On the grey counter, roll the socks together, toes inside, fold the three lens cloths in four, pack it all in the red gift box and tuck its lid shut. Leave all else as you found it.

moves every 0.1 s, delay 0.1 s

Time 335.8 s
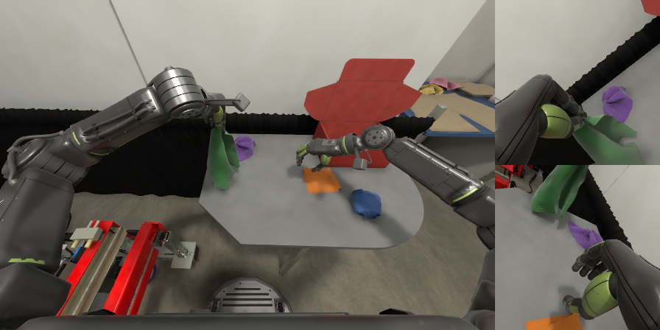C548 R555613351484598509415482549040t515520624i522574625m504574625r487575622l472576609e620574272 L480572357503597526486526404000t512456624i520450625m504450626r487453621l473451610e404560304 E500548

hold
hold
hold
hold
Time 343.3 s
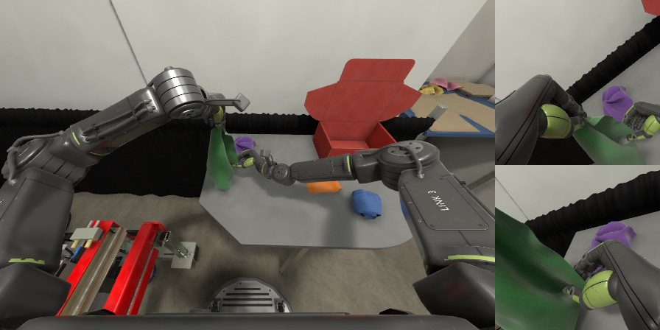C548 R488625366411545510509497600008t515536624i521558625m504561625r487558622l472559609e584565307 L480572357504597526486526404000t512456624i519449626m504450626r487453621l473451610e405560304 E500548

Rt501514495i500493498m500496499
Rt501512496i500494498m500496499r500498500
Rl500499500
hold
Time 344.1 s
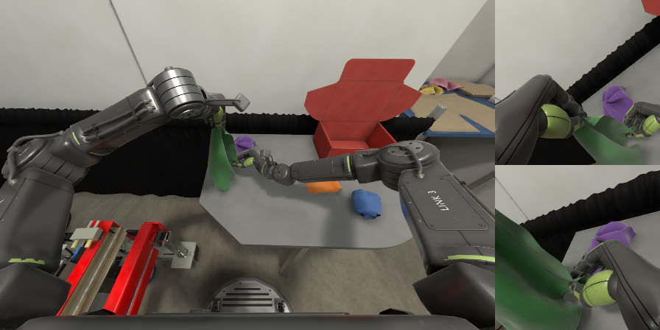C548 R488625366411545510509497600000t516544622i521556625m504557624r487553622l473556609e584565307 L480572357504597526486526404000t512456624i519449626m504450626r487453621l473451610e405560304 E500548

Rt501509496i500492497r500499500l500499500
Rt501510496
Rm501497499l500499500
hold
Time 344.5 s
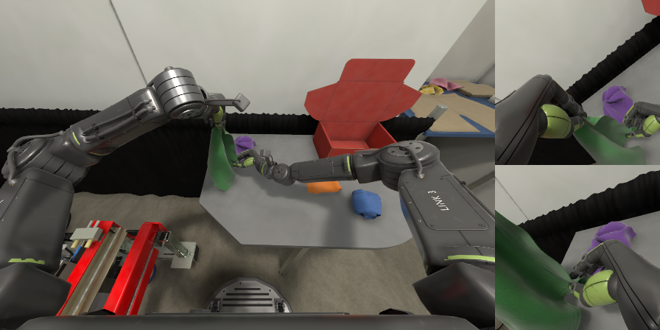C548 R488625366411545510509497600000t516544622i522556625m504556624r487552622l473554609e584565307 L480572357504597526486526404000t512456624i519449626m504450626r487453621l473451610e405560304 E500548

hold
hold
hold
hold
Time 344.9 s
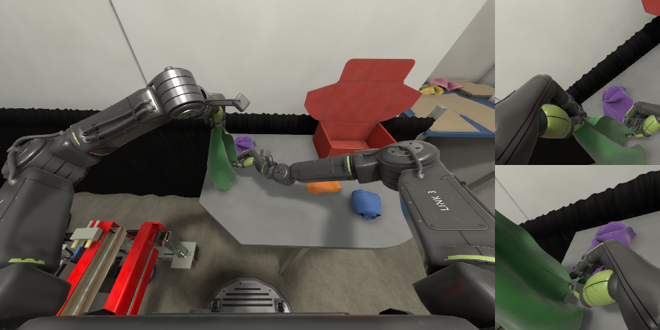C548 R488625366411545510509497600000t516544622i522556625m504556625r487552622l473554609e584565307 L480572357504597526486526404000t512456624i519449626m504450626r487453621l473451610e405560304 E500548

hold
hold
hold
hold
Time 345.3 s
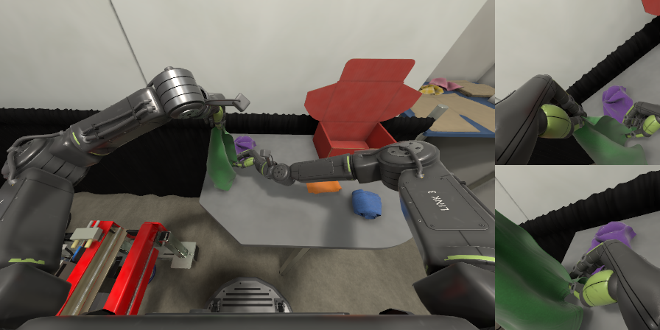C548 R488625366411545510509497600000t516544622i522556625m504556625r487552622l473554609e584565307 L480572357504597526486526404000t512456624i519449626m504450626r487453621l473451610e405560304 E500548

R504498498500496500500 L500499498500501499500
R507497497500492501500 L499499497499501498500
R508497496500490501500 L499500497499501498500
R508497496500491500500 L500500497499502498500
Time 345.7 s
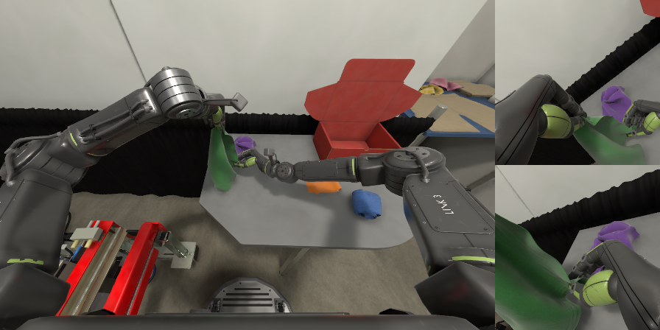C548 R490625365410544501500497600000t516544622i522556625m504556625r487552622l473554609e589570304 L480572356506597525486525404000t512456624i519450625m504450626r487453621l473451610e403560303 E500548

R505496495500491501500 L499500497499502498500
R507497497500492501500 L498500497499501498500
R515499498500491499500 L498501497499501498500
R519496497500488499500 L498501496499502497500
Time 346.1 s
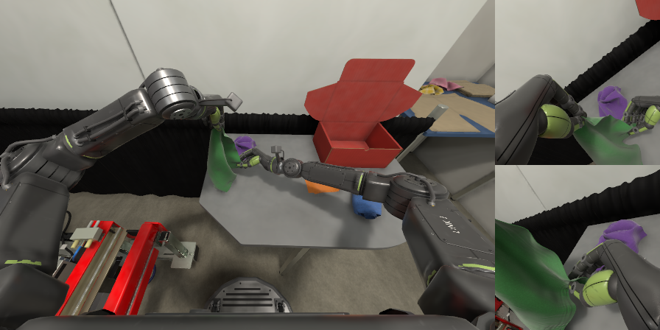C548 R493624364411544490488498599000t516544622i522556625m504556625r487552622l473554609e593582298 L479573355509597523484524404000t512456624i519450625m504450626r487453621l473451610e402561302 E500548

R518494494501488501500 L498501496499502496500
R515491493501490502500 L497501496499502496500
R513491493501494500500 L497501495499503497500
R513490493501497498500 L497501495499503497500
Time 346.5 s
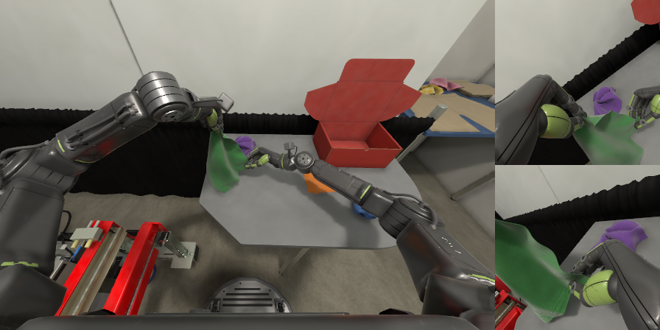C548 R500622361413544477473497596000t516544622i522556625m504556625r487552622l473554609e594594289 L478574354514597521482524404000t512456624i519450625m504450626r487453621l473451610e399563300 E500548

R512490492503498496500 L497501496499502497500
R512490492505499494500 L496502495499501497500
R512488492507499492500 L496501495499501498500e492499494
R512487491509499489500 L496501495499502498500
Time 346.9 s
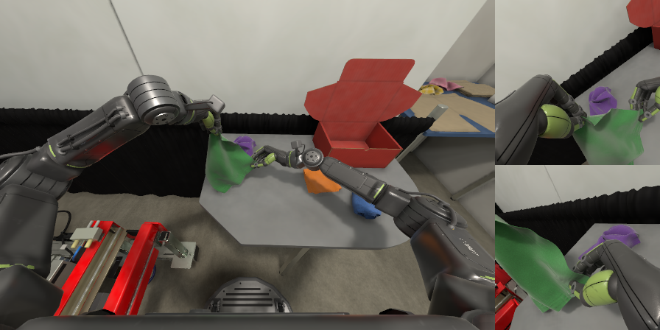C548 R506619358417552477470494595000t516544622i522556625m504556625r487552622l473554609e600590288 L477575352519596519480523405000t512456624i519450625m504450627r487453621l473451610e396564298 E500548

R511486491510499487500 L497501495499502498500
R509486491510499486500 L496501495499502498500
R509485491510499485500 L496501496499502497500
R509484491509499484500 L496502495499501497500
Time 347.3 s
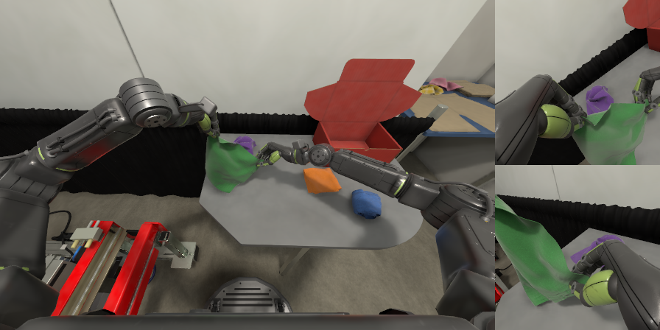C548 R511614354432572486466486593000t516544622i522556625m504556625r487552622l473554609e608575288 L476576351523596517477522405000t512456624i519450625m504450627r487453621l473451610e392565294 E500548

R508484491509499485500 L496501495499501498500
R508483491509499485500 L496500495499502498500
R508483491507500486500 L496501495499502497500
R508481492505501487500 L496501495499502497500
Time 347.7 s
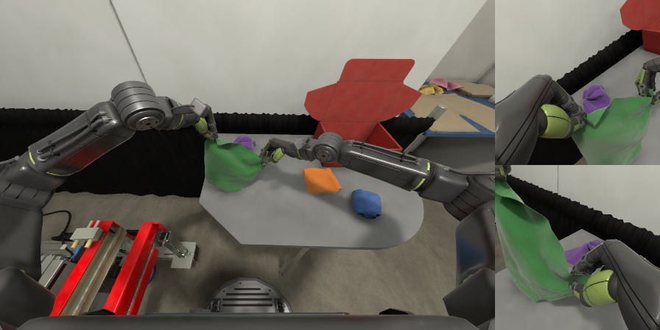C548 R515608352447585494462483591000t516544622i522556625m504556625r487552622l473554609e611569288 L474577349526595515476521405000t512456624i519450625m504450627r487453621l473451610e390566292 E500548

R506480492505501487500 L497501495499502497500
R506479492505502488500 L497501495499502497500
R506477492505504488500 L497501495499502497500
R506475491505505488500 L497501495498502497500
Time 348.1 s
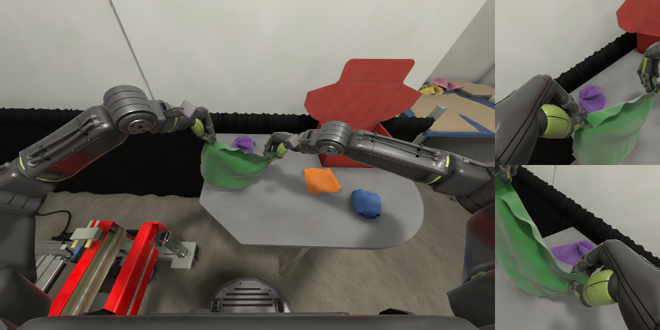C548 R519600349464593502462483591000t516544622i522556625m504556625r487552622l473554609e612563288 L473578347530594513474521406000t512456624i519450625m504450627r487453621l473451610e387567289 E500548

R505473491505506489500 L497500495498503497500
R505471491505507489500 L498500495499503496500
R504470491506508489500 L497501495499502496500
R504470491506508489500 L497501495499502497500
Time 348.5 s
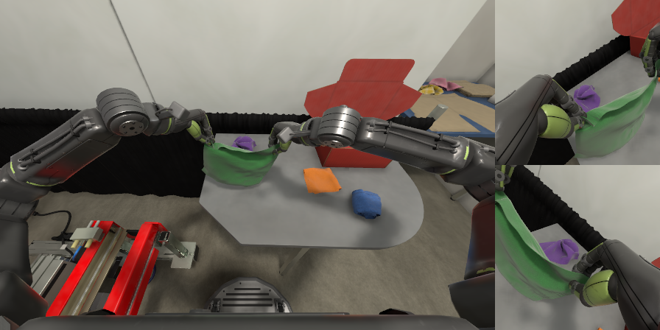C548 R522589346481597512468482593000t516544622i522556625m504556625r487552622l473554609e611556290 L472578345536593509471520406000t512456624i519450625m504450627r487453621l473451610e384568286 E500548

R503474493505507491500e490479509 L498500495499502497500
R502480494504505494500 L499500496499502498500
R502488496502503496500 L500500498499501499500
hold
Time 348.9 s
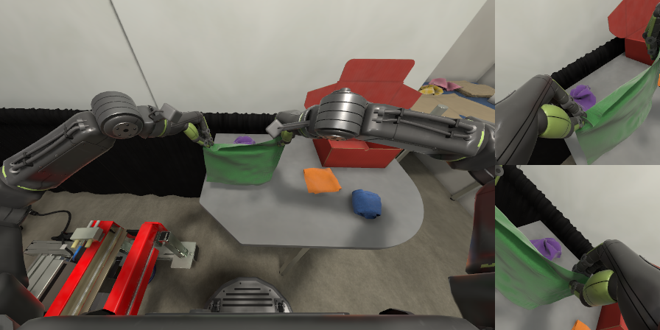C548 R524579344495598521475479594000t516544622i522556625m504556625r487552622l473554609e607547294 L471579344539592506469519407000t512456624i519450625m504450627r487453621l473451610e383568283 E500548

L501499499
hold
hold
hold
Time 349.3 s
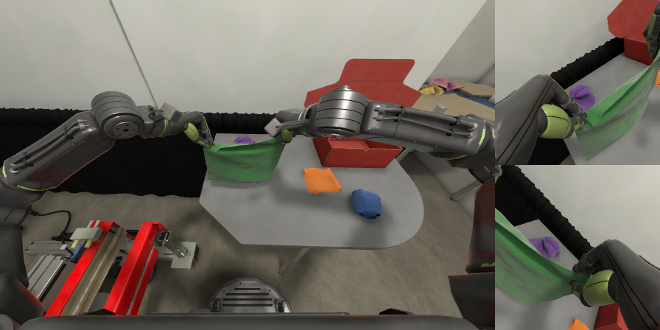C548 R524579344495598520475479595000t516544622i522556625m504556625r487552622l473554609e607547294 L472579344539592506470519407000t512456624i519450625m504450627r487453621l473451610e382568283 E500548

hold
hold
hold
hold
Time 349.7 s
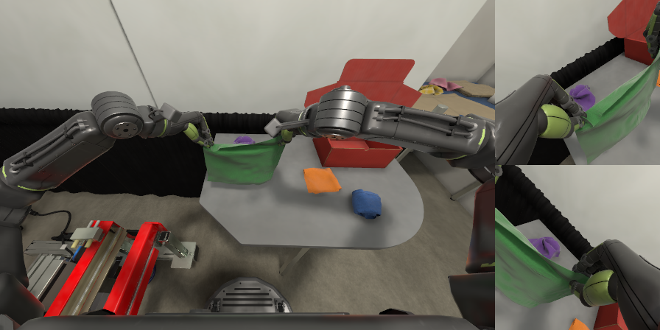C548 R524579344495598520475479595000t516544622i522556625m504556625r487552622l473554609e607547294 L472579344539592506470519407000t512456624i519450625m504450627r487453621l473451610e382568283 E500548

hold
hold
hold
L500499498
R500503496 L501503496
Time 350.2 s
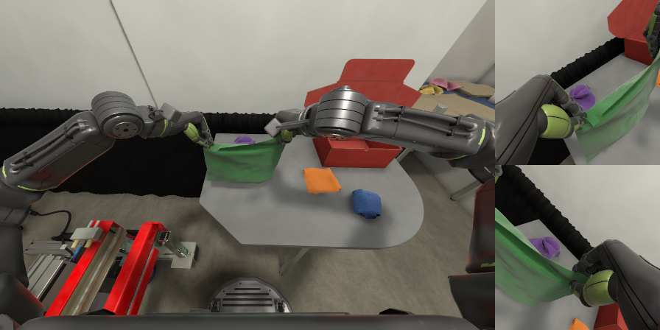C548 R524579344495598520475479595000t516544622i522556625m504556625r487552622l473554609e607547294 L471579344539592506470519407000t512456624i519450625m504450627r487453621l473451610e382568283 E500548

R500508494500501500500 L501507493500501501500
R500514492 L501512492500502502500
R501517492500502500500 L501515492501502502500
R501519494499502500500 L502517494
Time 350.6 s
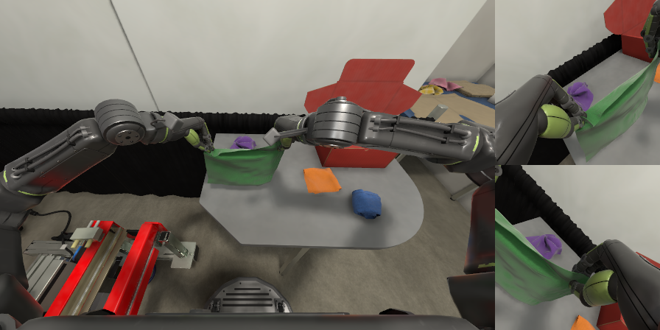C548 R524583341495598520476479595000t516544622i522556625m504556625r487552622l473554609e607549294 L472583342538593506468519407000t512456624i519450625m504450627r487453621l473451610e382569282 E500548

R500518497 L502517495500502501500
R500518498499500500500 L501517497499502502500
R500518500499500500500 L500517500
R500517504498500500500 L501517504499501501500
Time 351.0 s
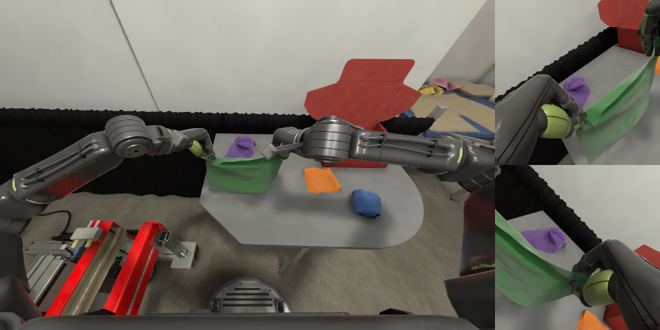C548 R524592340496598519478481596000t516544622i522556625m504556625r487552622l473554609e607553294 L472591340535593505465518408000t512456624i519450625m504450627r487453621l473451610e381572280 E500548

R500517507497500499500e496503503 L501517507498501501500
R500515510497500499500e497503503 L500515510498501501500
R500512513 L500512512498501501500
R500510515499500500500 L500511514
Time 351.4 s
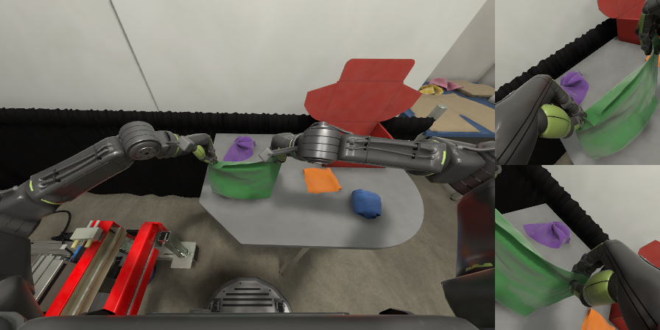C548 R524599344497599515477485596000t516544622i522556625m504556625r487552622l473554609e606556295 L472598344534594502464515408000t512456624i519450625m504450627r487453621l473451610e383575281 E500548

R501509516 L500509516
R500509516 L500509517
R500510516500500500500 L500510516500500500500
R500511515 L500511514
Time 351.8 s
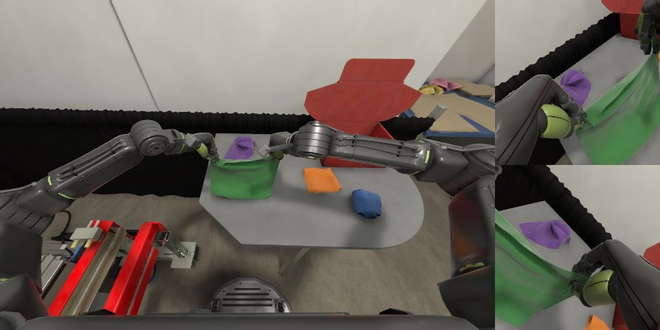C548 R524603351497599514477486596000t516544622i522556625m504556625r487552622l473554609e604558296 L472602351534594501463514408000t512456624i519450625m504449627r487453621l473451610e386577284 E500548

R500511514 L500512514
R500512513 L500512514
R500512513 L500512513
R501512514 L500512513
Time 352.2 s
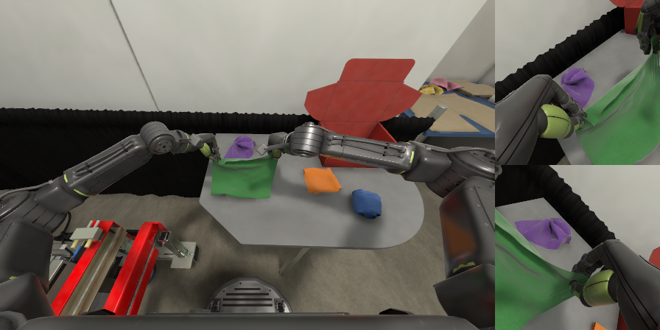C548 R524610358497599514477486596000t516544622i522556625m504556625r487552622l473554609e602562298 L472609359534594500463514408000t512456624i519450625m504449627r487453621l473451610e389580286 E500548

R501513513e494503504 L500512513e507502506
R500513512 L500513513
R500512513 L500513513
R500513512 L500513512
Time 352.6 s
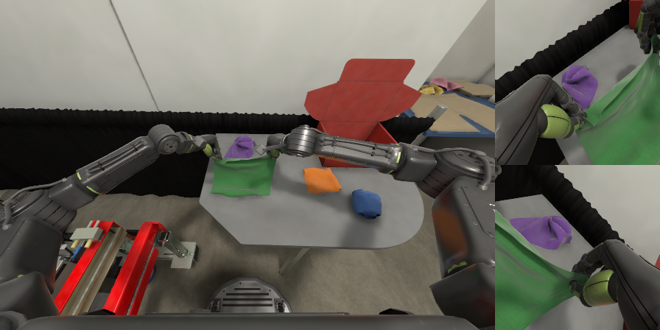C548 R524616365497599514477486596000t516544622i522556625m504556625r487552622l473554609e599564299 L472615365534594500463514408000t512456624i519450625m504449627r487453621l473451610e392582288 E500548

R500512511 L500513511
R500510508 L500510508
R501507506 L500507505
R500503503 L500503502
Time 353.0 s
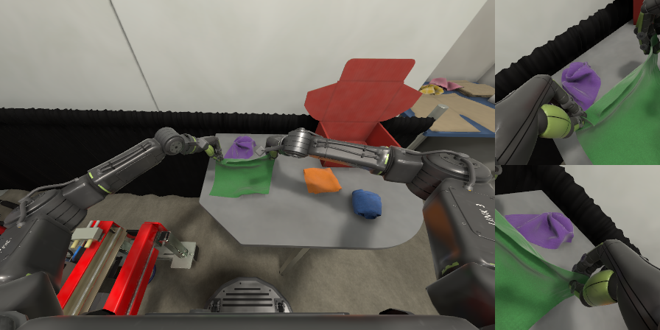C548 R524621368497599514477486596000t516544622i522556625m504556625r487552622l473554609e597566300 L472619369534594501463514408000t512456624i519450625m504449627r487453621l473451610e395583289 E500548

R500500500
hold
hold
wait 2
R500500502499501500500 L500500503499500501500
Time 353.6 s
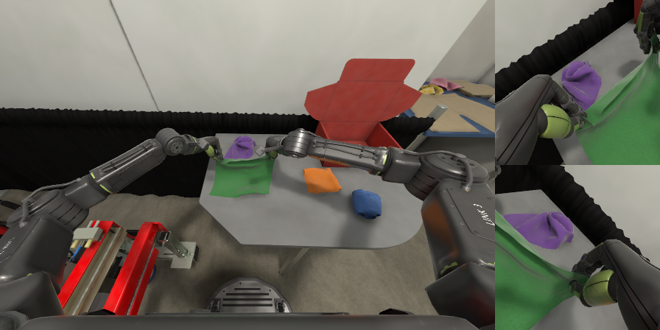C548 R524621369497599514477486596000t516544622i522556625m504556625r487552622l473554609e597567300 L472620369534594501463514408000t512456624i519450625m504449627r487453621l473451610e395584290 E500548

R500501506498501499500 L500501506498500501500
R499502510497500499500 L501502510497501501500
R499503512496500499500 L500503512497501502500
R499503513 L500503514498501501500
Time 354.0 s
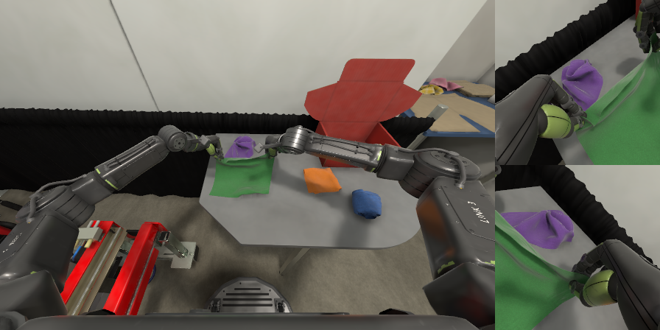C548 R524622372498599510478490597000t516544622i522556625m504556625r487552622l473554609e595566302 L472621373532595497462510408000t512456624i519450625m504449627r487453621l473451610e398583292 E500548

R499502513499500500500 L500503513499500501500
R499502512 L500502513
R499501512 L500501513500500500500
R499501510 L499501510
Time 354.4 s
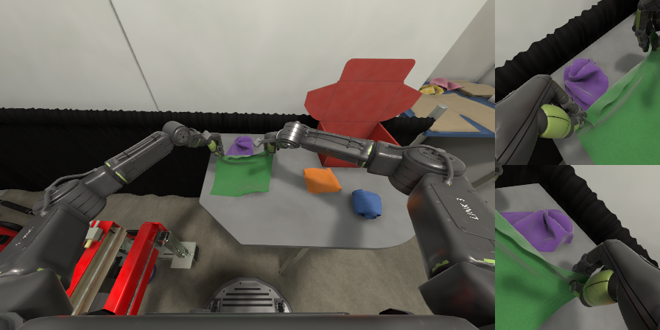C548 R523624378498600508478492597000t516544622i522556625m504556625r487552622l473554609e591567304 L472623379531595495462508408000t512456624i519450625m504449627r487453621l473451610e402583296 E500548

R499500506 L500500506
R500500502
R500499500 L500498500
L500499499
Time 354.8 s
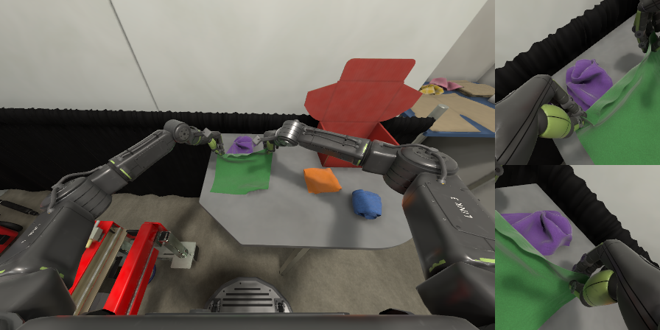C548 R523624381498600508478491597000t516544622i522556625m504556625r487552622l473554609e588567305 L472623381532595495462508408000t512456624i519450625m504449627r487453621l473451610e405583297 E500548

hold
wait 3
R500499502 L500499500
R500499506501499500500e495497503 L500498501501499500500
R499499510502498500500 L500498503502498501500
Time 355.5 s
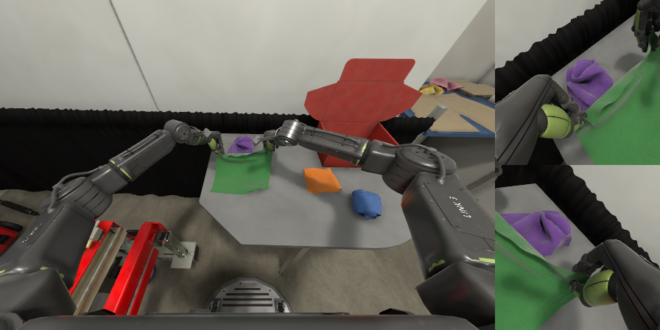C548 R523625383498600509478491597000t516544622i522556625m504556625r487552622l473554609e587567305 L472623382532595496462509408000t512456624i519450625m504449627r487453621l473451610e405583298 E500548

R499499512502497501500 L500498504503497501500
R499500513502497501500 L500498505503497500500
R499499513503498501500 L500499504502498500500
R498499513503498501500 L500499504502498501500
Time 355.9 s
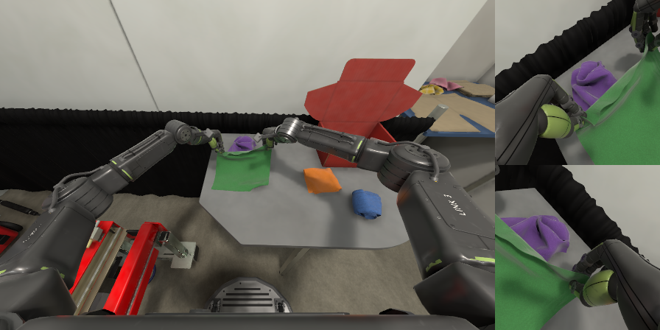C548 R523625388497599511474488596000t516544622i522556625m504556625r487552622l473554609e585567306 L472623384531595500466512407000t512456624i519450625m504450627r487453621l473451610e405583298 E500548

R499499513503498501500 L500498504503497501500
R499499513502498500500 L500498505503497500500
R499499512502498500500 L500499504503498500500
R500499510502498501500 L500499503502498500500
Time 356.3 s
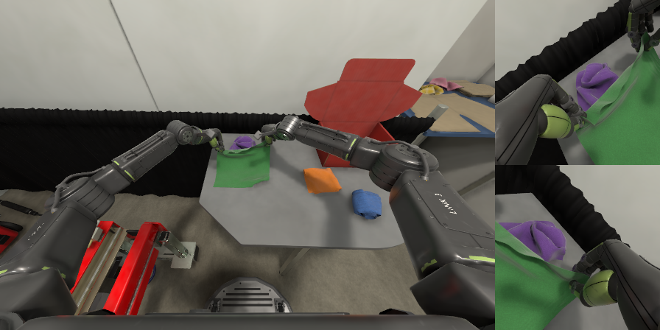C548 R522625394496599514471485595000t516544622i522556625m504556625r487552622l473554609e582568307 L472623387530595505469515406000t512456624i519450625m504450627r487453621l473451610e406583298 E500548

R500500506502498501500 L500499502
R500499502 L500498500501499501500
L500498499
L500499499500500500500
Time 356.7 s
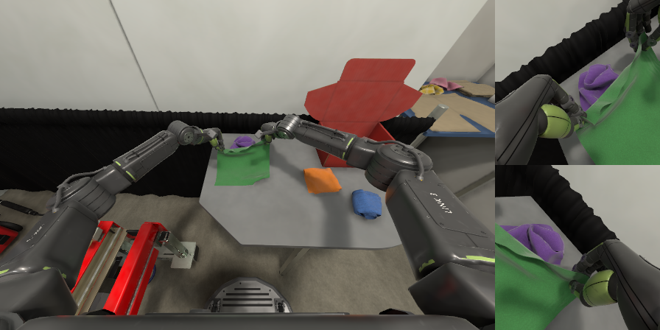C548 R522625397495599516469483594000t516544622i522556625m504556625r487552622l473554609e580568308 L472623388530595508470517406000t512456624i519450625m504450627r487453621l473451610e406584298 E500548

L500499499
hold
hold
R501497495500501500500 L500496498
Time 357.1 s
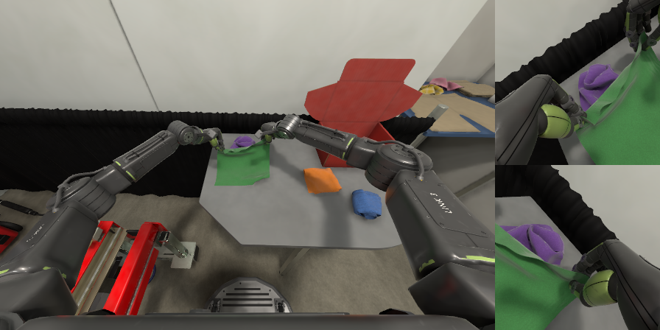C548 R522625397495598516469483594000t516544622i522556625m504556625r487552622l473554609e580568308 L472623388530595507470516406000t512456624i519450625m504450627r487453621l473451610e407584298 E500548

R502494491 L500494496
R502491487501501500500 L500493494
R502491484501501500500 L501493492501500500500
R502493483501502500500e511497496 L501494490501501499500
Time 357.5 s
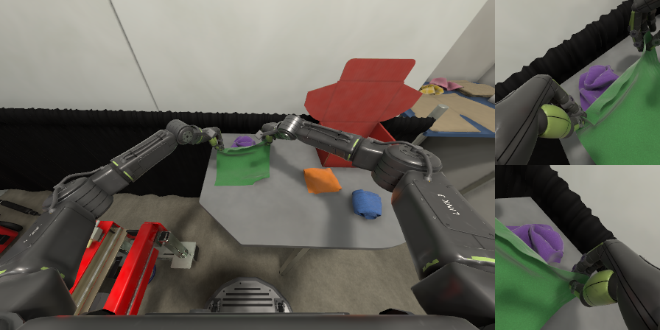C548 R522623393495598517471482594000t516544622i522556625m504556625r487552622l473554609e583568307 L472621386530595507470517406000t512456624i519450625m504450627r487453621l473451610e405583297 E500548

R502495483501502500500e511496496 L501495490501501499500
R501496483501502501500 L500496490502501500500e493499496
R501498483502502501500 L501498489502501500500e492499495
R500500483503503501500 L500499488503502499500
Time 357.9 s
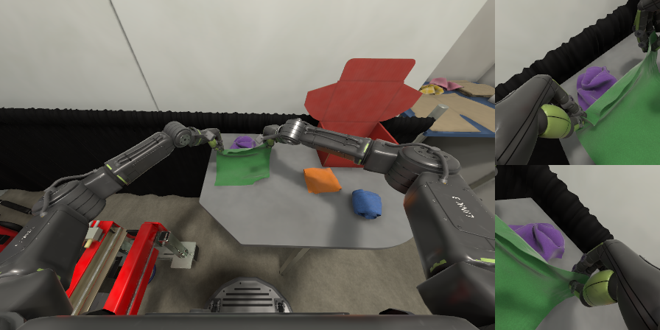C548 R523621385495598520474480594000t516544622i522556625m504556625r487552622l473554609e590567304 L472620382531595510469520407000t512456624i519450625m504450627r487453621l473451610e401583295 E500548

R501502483504503501500 L500502486505502499500
R501504483507503501500 L500504484508502500500
R500507483509503502500 L501506483509502500500
R500508483508503502500 L501507483509502499500
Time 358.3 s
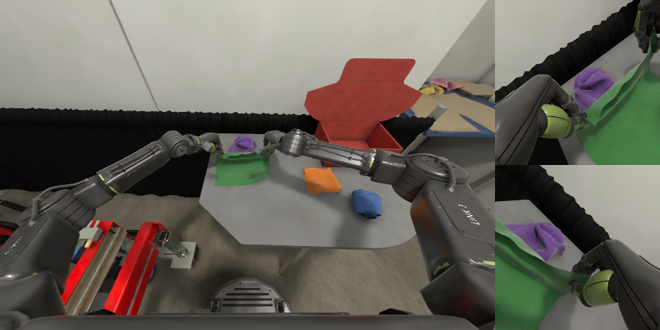C548 R523623379494595529479470593000t516544622i522556625m504556625r487552622l473554609e595572300 L472622376532593518466529410000t512456624i519450625m504450627r487453621l473451610e396587289 E500548

R500508484508502502500 L500508484508503499500
R501509484507502502500 L500509485507503499500
R501510484506502502500 L500509485507502499500
R500509485507502501500 L501509485506502498500
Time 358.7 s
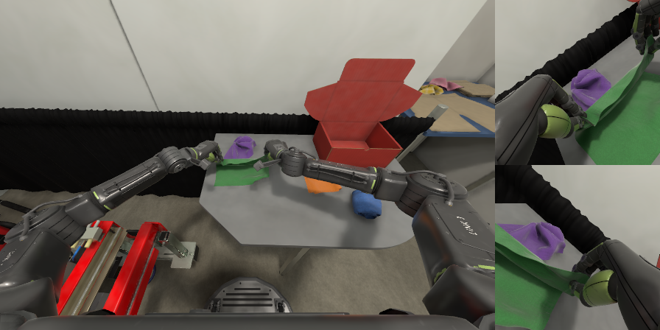C548 R523627372492592539483460590000t516544622i522556625m504556625r487552622l473554609e597580295 L472625370534590528464540416000t512456624i519450625m504450627r487453621l473451610e393591282 E500548

R500510486507502501500 L500510486506502498500
R500511486507502501500 L500510487507502498500
R501510485507502501500e502514490 L500510486508502498500
R501510485507502501500e501514490 L500510486508502498500
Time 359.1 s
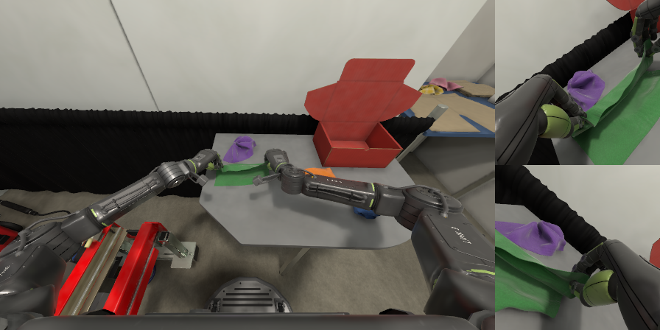C548 R523632367493587549486450586000t516544622i522556625m504556625r487552622l473554609e598587291 L472630365538585536463549421000t511456624i519450625m504449627r487453621l473451610e391597274 E500548

R500510485508502501500e500515490 L500510486508502498500
R500511485508501502500 L500511486507502498500
R500509486507501502500 L500510487506502497500
R500508489505500501500 L501507490504501497500
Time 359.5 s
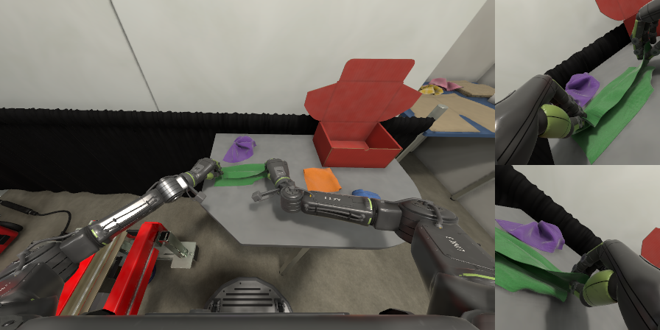C548 R523636362492581558489442581000t516544622i522556625m504556625r487552622l473554609e599592287 L471634361541581542462557427000t511456624i519451625m504449627r487453621l473451610e391602268 E500548

R500506492503500500500 L500505493503501498500
R501502496 L500502496
R500500498
hold
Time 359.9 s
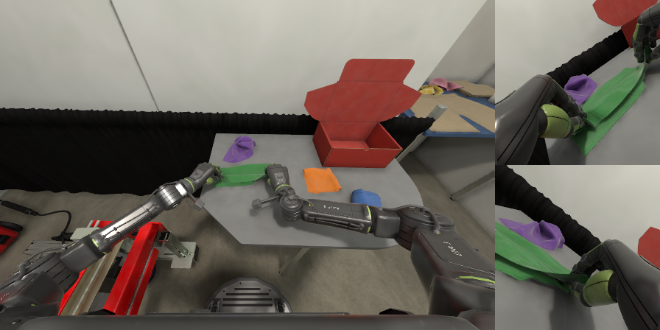C548 R523638360492579561489439578000t516544622i522556625m504556625r487552622l473554609e599595285 L472636359544578545463561430000t511456624i519451625m504449627r487453621l473451610e391605263 E500548

hold
hold
hold
L501499499
R501499500 L501499500
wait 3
R500499499501500500500 L500499498501499500500
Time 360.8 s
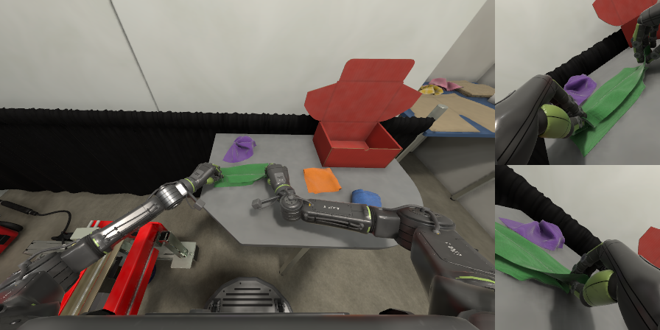C548 R523638360492579561489439578000t516544622i522556625m504556625r487552622l473554609e599595285 L472636359544578545463561430000t511456624i519451625m504449627r487453621l473451610e392605264 E500548

R500499498502500500500 L501500496502498500500
R500500497503500501500 L501501494503498500500
R500500496503500501500 L501500494504497500500
R501500496503500501500 L500501494504496500500
